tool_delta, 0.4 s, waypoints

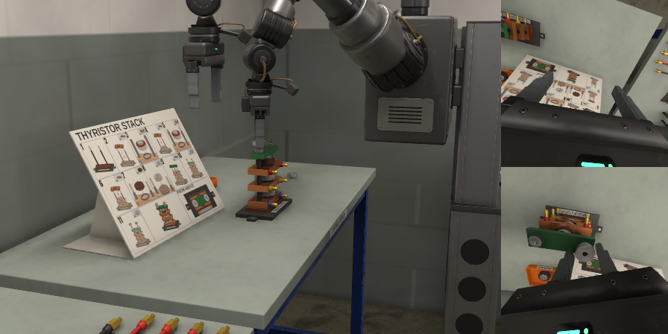R 21 293 1605, 0 100 0, 5 0 -100, 41. L -96 159 1365, 0 100 0, -32 0 -95, 110. Base. Camera 487, 0 22 98, 100 0 0

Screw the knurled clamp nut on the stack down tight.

R500501499500500500486 L500500500 B500500500
